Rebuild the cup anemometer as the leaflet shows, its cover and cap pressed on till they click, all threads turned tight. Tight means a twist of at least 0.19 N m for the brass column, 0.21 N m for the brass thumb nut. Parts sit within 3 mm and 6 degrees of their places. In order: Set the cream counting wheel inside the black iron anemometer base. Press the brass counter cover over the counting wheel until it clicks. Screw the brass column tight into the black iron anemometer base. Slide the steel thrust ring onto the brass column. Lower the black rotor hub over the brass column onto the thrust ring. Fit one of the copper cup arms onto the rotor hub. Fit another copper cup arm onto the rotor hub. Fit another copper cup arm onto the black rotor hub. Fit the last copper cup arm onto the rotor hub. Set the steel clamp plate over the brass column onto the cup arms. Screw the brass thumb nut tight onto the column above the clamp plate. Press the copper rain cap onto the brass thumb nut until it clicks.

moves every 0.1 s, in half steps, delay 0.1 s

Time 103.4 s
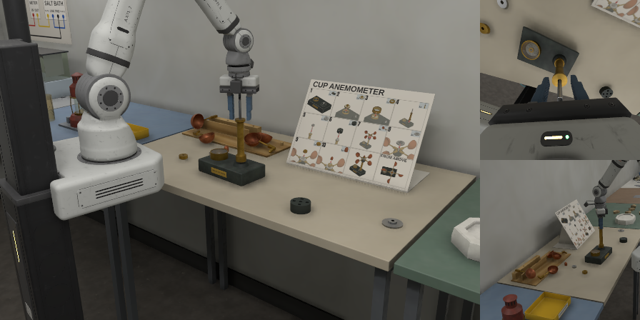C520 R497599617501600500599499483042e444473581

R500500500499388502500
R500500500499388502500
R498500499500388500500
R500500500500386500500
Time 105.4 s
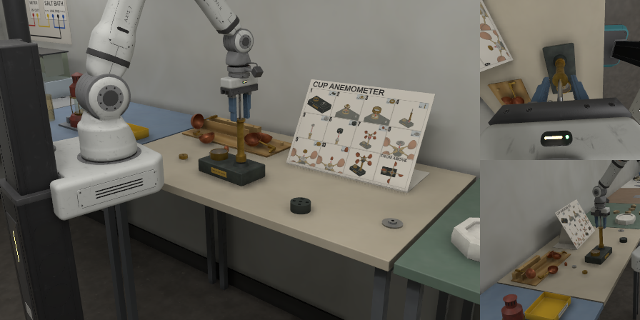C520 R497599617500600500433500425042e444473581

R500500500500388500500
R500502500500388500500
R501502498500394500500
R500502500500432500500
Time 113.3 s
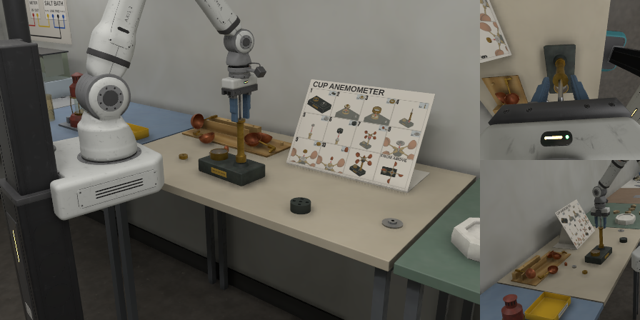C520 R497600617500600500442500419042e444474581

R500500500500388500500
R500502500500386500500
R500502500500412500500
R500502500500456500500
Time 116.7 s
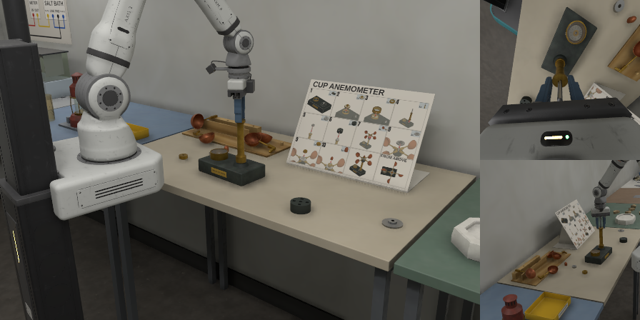C520 R497600617500600500531500595031e444474582

R503500499500612500500
R503500499501612498500
R501500498501614498500
R501500498501614498500
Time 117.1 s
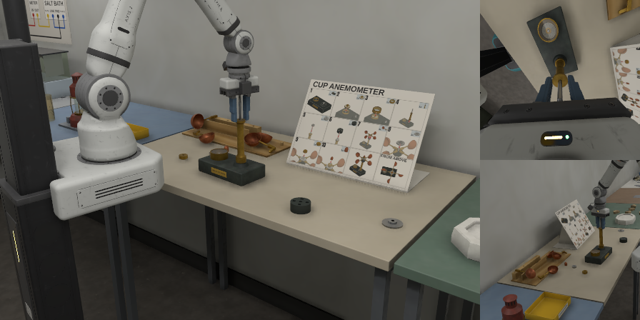C520 R497600617500600500591500542031e445474582

R501500498501612498500
R501500498499612497500
R501500498499614497500
R501500498499588497500
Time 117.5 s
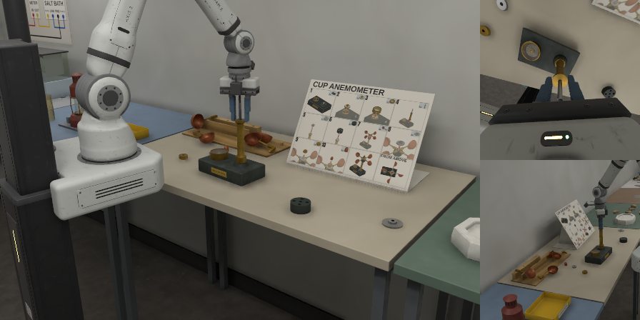C520 R497600617500600500592500461031e445474582

R501500498498544499500
R501500498498512499500
hold
hold
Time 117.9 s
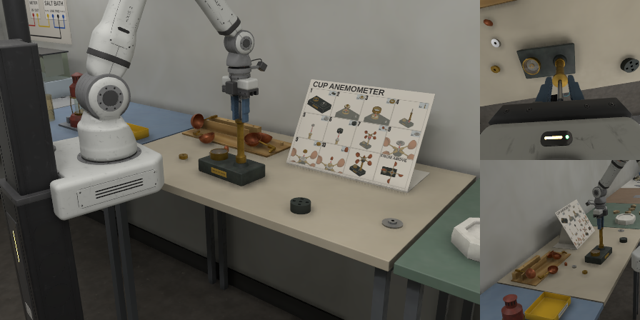C520 R497600617500600500569500428031e445474582

R500500500498498499511
hold
hold
hold
hold
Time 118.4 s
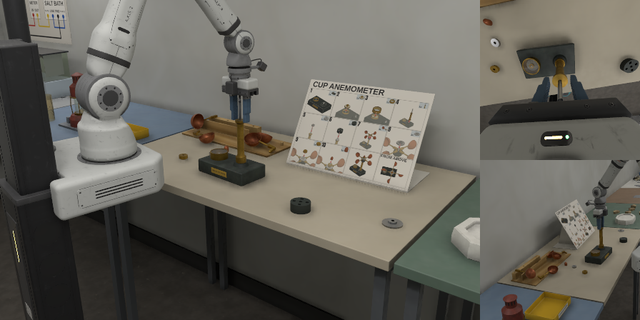C520 R497600617500600500570500428042e445474582

hold
R500498500500478500500
R500496500500436500500
R501496498500406500500
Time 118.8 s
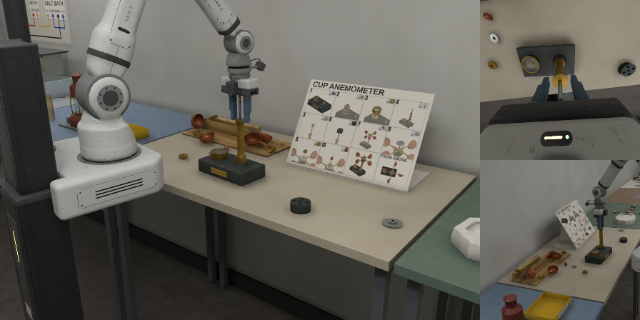C520 R497600617500600499578500437042e445474582

R499498497500398500500
R498500499500396500500
R500500500499396502500
R500500500499396502500
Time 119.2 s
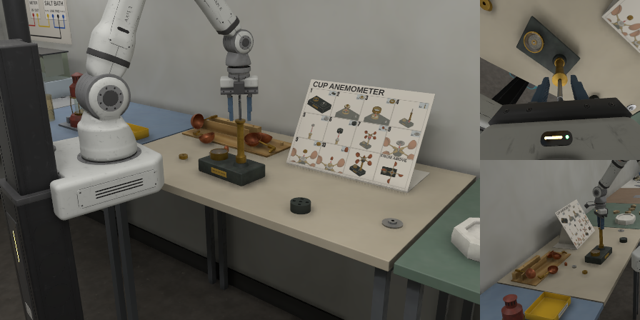C520 R497600617501600500600499508042e444474581

R500500500500396500500
R500500500500396500500
R500498500499396502500
R500500500499396502500
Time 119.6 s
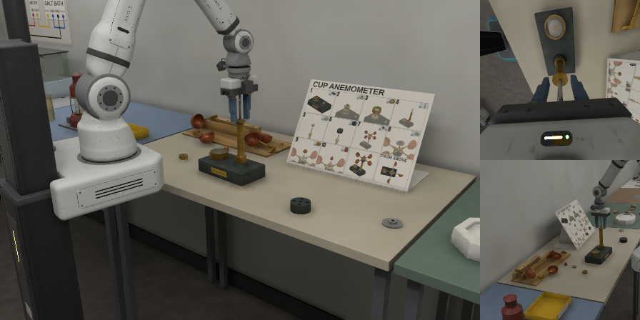C520 R497600617500600500559500581042e444474582

R500500500500396500500
R500500500500396500500
R500502500499394502500
R500502500499418502500
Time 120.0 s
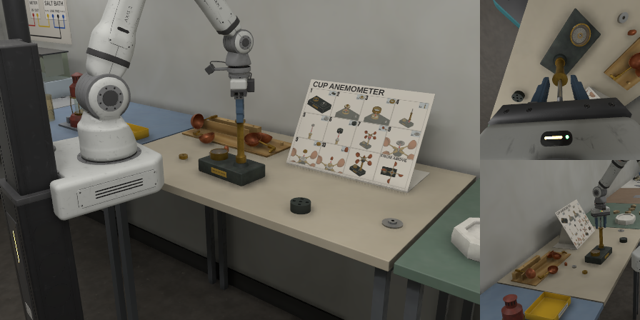C520 R497600617500600500495500600042e444474582

R500502500500460500500
hold
hold
hold
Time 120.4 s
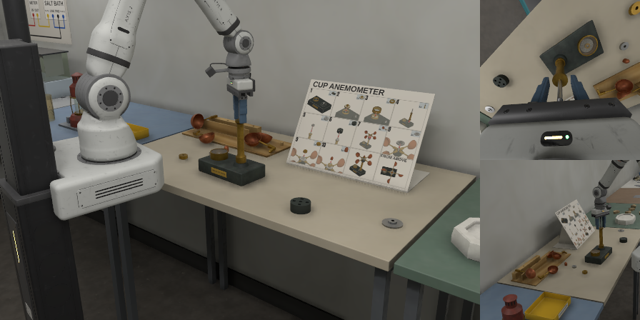C520 R497600617500600500468500595042e445474582

R500498500500500500460
R500498500500500500460
R500500500500500500460
R500500500500500500461
hold
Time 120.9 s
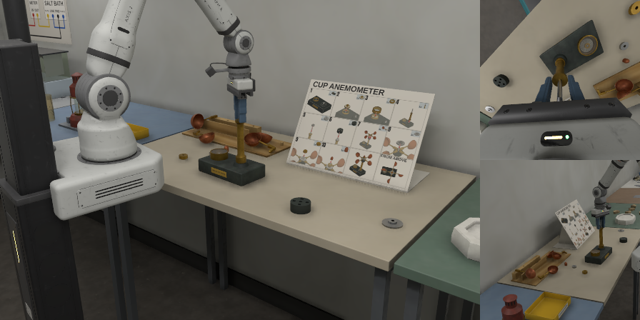C520 R497600617500600500468500595032e444474582

hold
R500500500500526500500
R500500500500572500500
R500500500500606500500
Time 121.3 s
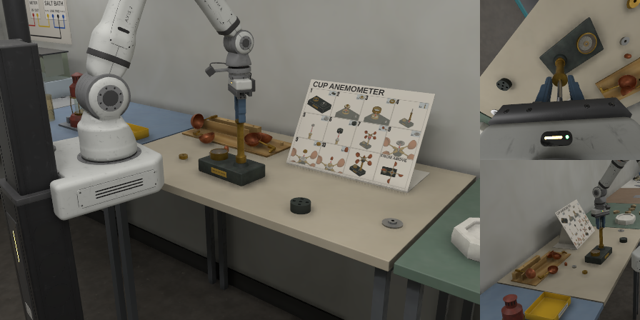C520 R497600617500600500482500598031e444474582

R500500500501616498500
R500500500501608498500
R500500500501592498500
R500500500501580498500
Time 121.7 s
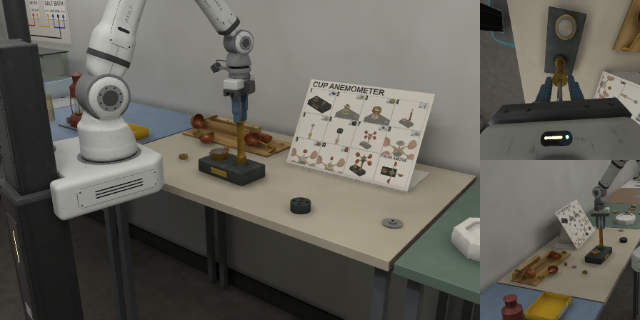C520 R497600617500600499564500577031e445474582

R500500500501578498500
R500500500501574498500
R500500500501564498500
R502500501501552498500
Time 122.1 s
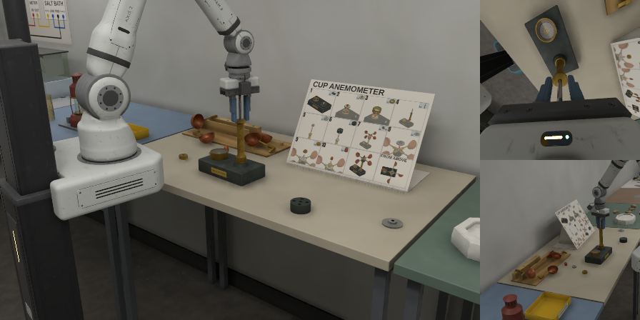C520 R497600616500600499591501540032e445474582

R502500501501540498500
R502500501500526500500
R502500501500512500500
hold
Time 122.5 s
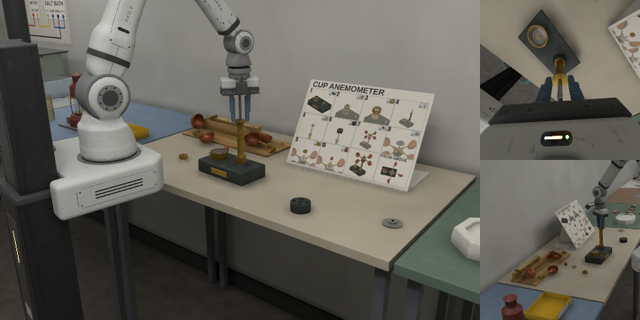C520 R497600617500600499598500517031e445474582

hold
R502500501501504498517
hold
hold
R500500500500502500500
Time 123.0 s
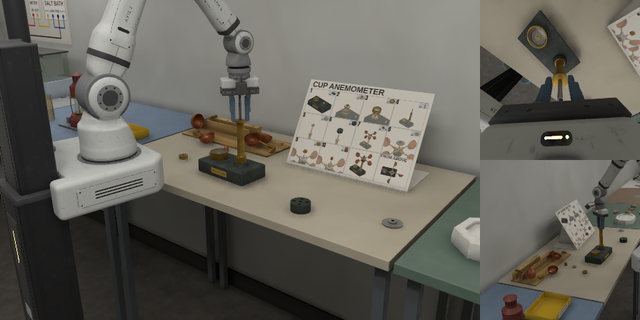C520 R497600617500600500599500516034e445474582

hold
hold
R500488500
R500466500
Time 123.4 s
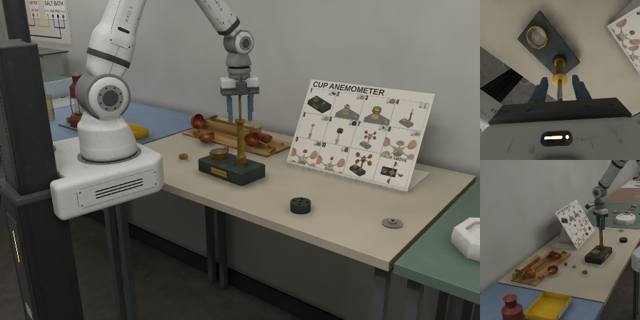C520 R497600617500600500599500515048e445474582

R501452498498494499500
R502450497497486498500
R505460496492468495500
R511476493483442489500
